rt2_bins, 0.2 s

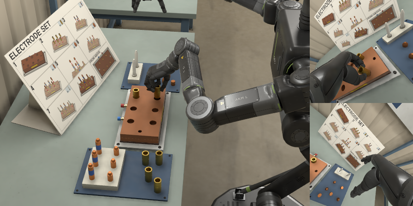R 550 -290 321, 0 0 -100, 100 0 0, 96, tips 15 -12 123, 24 105 124, 6 106 125, -10 40 66, -22 39 59. L 496 -75 95, 1 -1 -100, -100 0 -1, 17, tips 15 -30 124, 24 -62 125, 6 -62 125, -10 -42 56, -22 -42 51. Base. Camera 359 1396 1192, 8 -78 -62, -99 -10 0

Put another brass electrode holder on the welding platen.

0 128 128 128 128 128 128 0 128 128 128 128 128 128 128 128 128 128 128 128 128 128 128 128 127 125 128 128 128 250 128 128 128 128 128 128 128 128 128 128 128 128 128 128 128 128 128 128
